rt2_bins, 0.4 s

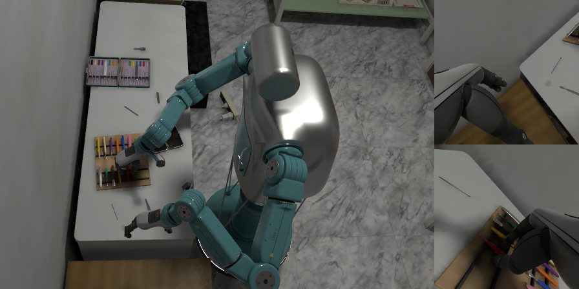R 540 36 201, 0 0 -100, 99 11 0, 5, tips 15 32 125, 16 61 126, 7 44 74. L 465 322 334, 0 0 -100, -100 0 0, 96, tips 15 12 123, 21 -106 124, 4 -106 125. Base. Camera 471 874 1598, -15 -56 -82, -99 9 13

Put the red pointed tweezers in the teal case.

0 128 128 128 128 128 128 255 128 133 127 128 124 127 128 128 128 128 128 128 128 128 128 0 128 128 128 128 128 128 128 128 128 128 128 128
